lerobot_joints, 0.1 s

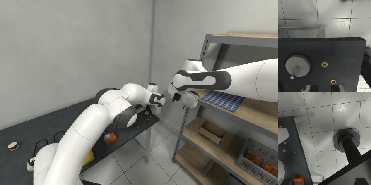R joints 21 -4 3 118 5 64 69, 548 -128 310, 0 9 -100, -73 -68 -6, 80. L joints 40 49 -21 79 19 56 -206, 727 58 64, 0 0 -100, -66 -75 0, 16. Camera -75 17 739, 85 16 -51, 19 -98 0
{"right_j1.pos": 21.3, "right_j2.pos": -4.0, "right_j3.pos": 2.6, "right_j4.pos": 118.0, "right_j5.pos": 5.4, "right_j6.pos": 63.9, "right_j7.pos": 68.7, "right_grip.pos": 100, "left_j1.pos": 39.8, "left_j2.pos": 48.7, "left_j3.pos": -20.9, "left_j4.pos": 79.2, "left_j5.pos": 18.8, "left_j6.pos": 55.6, "left_j7.pos": -206.3, "left_grip.pos": 20}

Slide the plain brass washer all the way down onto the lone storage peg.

{"right_j1.pos": 21.3, "right_j2.pos": -3.9, "right_j3.pos": 2.6, "right_j4.pos": 117.9, "right_j5.pos": 5.4, "right_j6.pos": 63.9, "right_j7.pos": 68.7, "right_grip.pos": 100, "left_j1.pos": 39.6, "left_j2.pos": 49.1, "left_j3.pos": -20.6, "left_j4.pos": 79.2, "left_j5.pos": 18.9, "left_j6.pos": 55.1, "left_j7.pos": -206.4, "left_grip.pos": 20}
